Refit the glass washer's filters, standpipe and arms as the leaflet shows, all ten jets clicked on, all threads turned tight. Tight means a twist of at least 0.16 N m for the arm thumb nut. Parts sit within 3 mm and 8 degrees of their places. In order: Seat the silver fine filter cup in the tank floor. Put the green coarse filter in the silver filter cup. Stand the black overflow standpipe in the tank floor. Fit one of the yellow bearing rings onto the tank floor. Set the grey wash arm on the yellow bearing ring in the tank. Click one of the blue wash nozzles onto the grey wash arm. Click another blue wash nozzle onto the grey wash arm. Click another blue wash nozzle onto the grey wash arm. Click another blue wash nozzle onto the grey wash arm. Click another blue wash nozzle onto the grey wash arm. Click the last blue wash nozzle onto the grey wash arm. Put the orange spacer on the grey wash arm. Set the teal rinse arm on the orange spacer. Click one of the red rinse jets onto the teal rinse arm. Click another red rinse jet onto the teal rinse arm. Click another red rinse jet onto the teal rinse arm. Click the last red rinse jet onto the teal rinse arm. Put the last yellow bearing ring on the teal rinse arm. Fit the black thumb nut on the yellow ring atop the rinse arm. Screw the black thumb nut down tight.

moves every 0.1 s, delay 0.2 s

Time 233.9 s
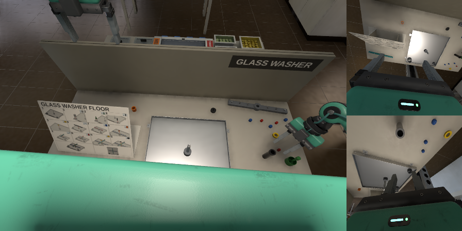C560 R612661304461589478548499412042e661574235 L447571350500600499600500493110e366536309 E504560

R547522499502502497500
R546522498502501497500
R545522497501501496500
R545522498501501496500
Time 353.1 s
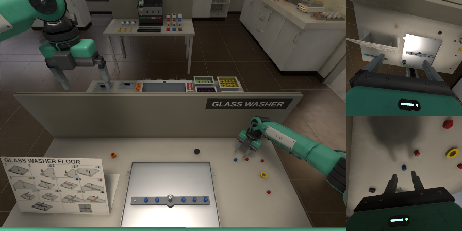C548 R593703358476594475572500430040e627610291 L438574343500600499600500501110e361540295 E500548

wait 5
R498499499
hold
hold
hold
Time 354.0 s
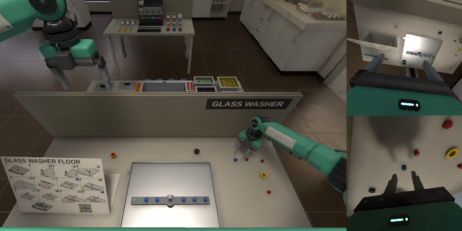C548 R593703358476594475572500430040e627610291 L438574343500600499600500501110e361540295 E500548

hold
R500498498
hold
R500499499
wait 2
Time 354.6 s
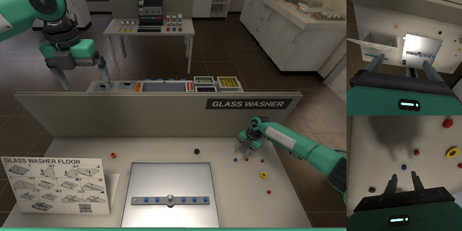C548 R593703358476594475572500430040e627610290 L438574343500600499600500501110e361540295 E500548

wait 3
R498507496
R496515494
R494521493
R494522493
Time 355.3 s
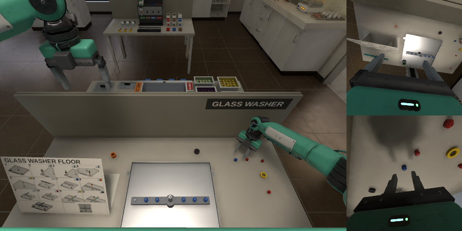C548 R592706357476594475572500430040e626612290 L438574343500600499600500501110e361540295 E500548

R494520493
R496515495
R497507497
R499501498
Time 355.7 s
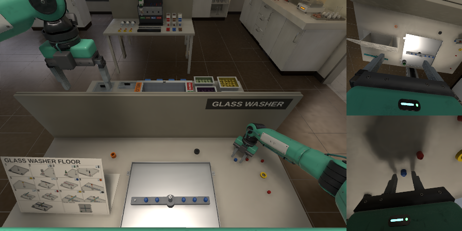C548 R590715355476594475572500430040e622616290 L438574343500600499600500501110e361540295 E500548

hold
R500499499500501500460
R500499499
hold
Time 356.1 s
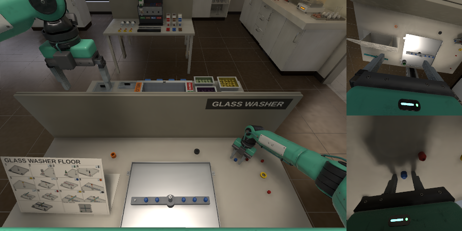C548 R590716355476594475571500430040e622616290 L438574343500600499600500501110e361540295 E500548

hold
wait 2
R500493499 L497497507500500500460
R498487498 L494497516499500500460
R486485493500499500500 L493510521499500500460
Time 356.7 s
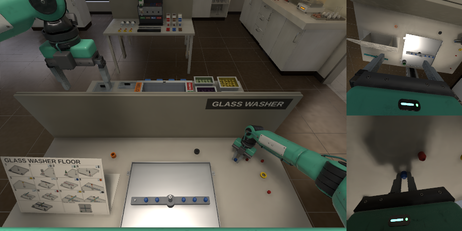C548 R590716355476594475571499430017e623616290 L438574343500600499600500500110e361540296 E500548

R472486488500498500500 L492527522499500500468
R461485483500497500500e501502495 L490541519
R453483480500497500500 L488548515499500500500
R449483478500498500500 L488551510499500500500
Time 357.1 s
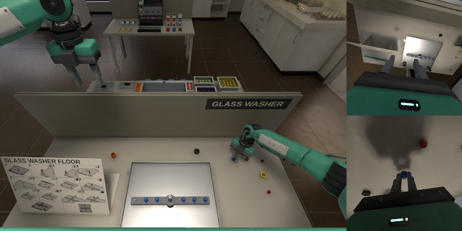C548 R583711352477594475572499431017e625614289 L435579352500600497600500501050e362543298 E500548

R450484478500498501500 L488552507499500500500e497520499
R450485479499497501500 L488551506499500500500e498519499
R450486479499497500500 L488551505499500500500e499520499
R450486479500497500500 L487552505499500500500e500520500
